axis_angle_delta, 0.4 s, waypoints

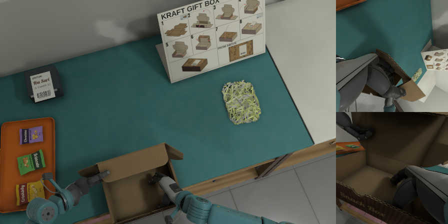R 416 -41 20, 6 50 -86, 100 -1 6, 68, tips 15 5 124, 21 88 126, 4 89 125. L 494 91 181, 12 -99 5, -30 1 95, 58, tips 20 -7 125, 20 -77 125, 4 -82 125. Base. Camera 185 -13 1338, 36 -12 -93, -30 -95 0

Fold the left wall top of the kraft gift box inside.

right position: -0.5 0.1 -1.4; rotation: -0.13 0.99 0.03 2.4; gripper: 6.5; thumb: -0.1 0.0 0.0; index: 0.0 0.0 0.0; middle: -0.3 -0.7 0.1
left position: 0.2 0.1 -1.9; rotation: 0.15 0.97 0.17 2.0; gripper: 5.9; thumb: -0.4 -0.2 0.0; index: 0.1 -0.7 0.0; middle: 0.0 -0.1 0.0
base: 0.0 0.0 0.0
